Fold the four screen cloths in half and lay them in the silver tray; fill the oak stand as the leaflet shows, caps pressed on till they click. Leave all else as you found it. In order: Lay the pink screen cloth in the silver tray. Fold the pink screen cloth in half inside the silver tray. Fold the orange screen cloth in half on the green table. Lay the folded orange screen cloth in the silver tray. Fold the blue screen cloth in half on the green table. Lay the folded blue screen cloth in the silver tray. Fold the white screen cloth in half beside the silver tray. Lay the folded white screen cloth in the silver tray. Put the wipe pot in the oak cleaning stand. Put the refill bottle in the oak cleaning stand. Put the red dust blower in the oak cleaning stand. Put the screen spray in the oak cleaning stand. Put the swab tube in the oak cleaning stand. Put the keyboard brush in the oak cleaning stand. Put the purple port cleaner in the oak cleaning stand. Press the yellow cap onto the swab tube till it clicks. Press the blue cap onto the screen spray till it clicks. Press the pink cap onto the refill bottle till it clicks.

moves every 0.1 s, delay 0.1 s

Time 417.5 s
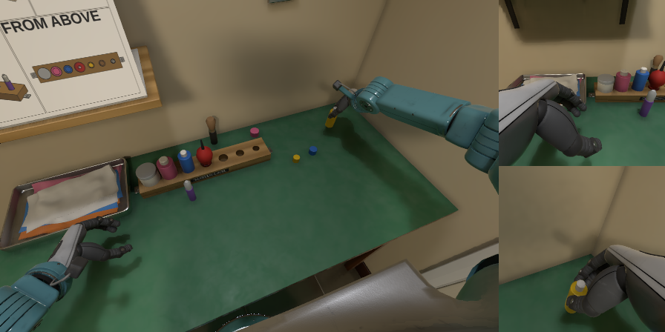C553 R571631404463590525558501582022t516527624i521564625m504564625e598565306 L427627294546579541567500426052t515486624i521419626m504420625e389590190 E480553

R487493494500497500500
R479493491500495500500
R472494488499493500500
R465494485499491500500
R460494483500489500500
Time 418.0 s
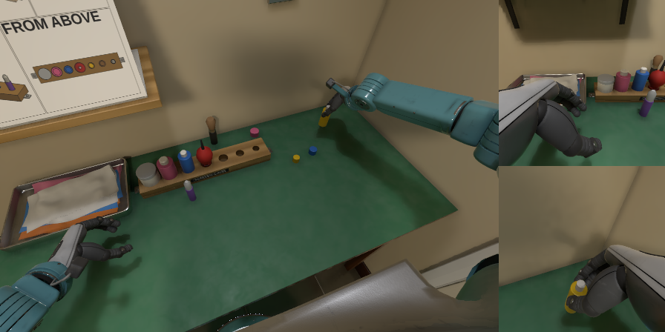C553 R562627400462590522552501586022t516527624i521564625m504564625e599563305 L427627294546579541567500426052t515486624i521419626m504420625e390590190 E480553

R457495482500488500500
R455496482500488500500
R455497482500489500500e493501505
R456498482500489500500e492501506
R457499482500489500500e490503506
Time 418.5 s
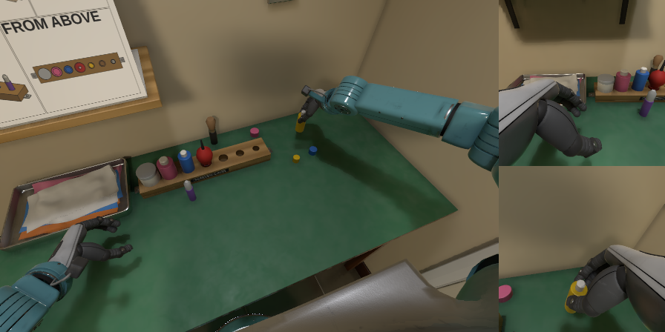C553 R539624390459590514533500594022t516527624i521564625m504564625e598564306 L427627294546579541567500426052t515486624i521419626m504420625e390590190 E480553

R457500482500489501500e488505506
R454501482499488501500
R453501481499488500500
R453501481500489500500
R455502482500489500500t499512497m501495498
